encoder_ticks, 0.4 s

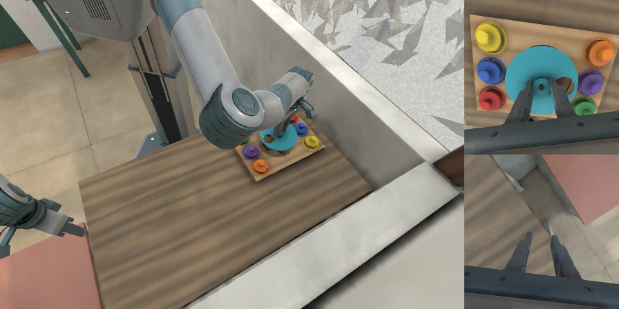R joints 75 0 -100 62 -99 75 -113, 656 74 99, 0 0 -100, -5 -100 0, 38. L joints 78 32 125 120 114 71 78, 131 631 92, 0 0 -100, 84 -54 0, 34. Torso joints 892. Base. Camera 681 547 804, -49 -9 -87, -23 97 3
2907,2048,915,2755,923,2899,767,38,2936,2411,3474,3410,3350,2860,2939,34,892,0,0,2048

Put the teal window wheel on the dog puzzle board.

2907,2048,915,2755,923,2899,767,38,2918,2411,3502,3393,3369,2846,2943,29,892,0,0,2048
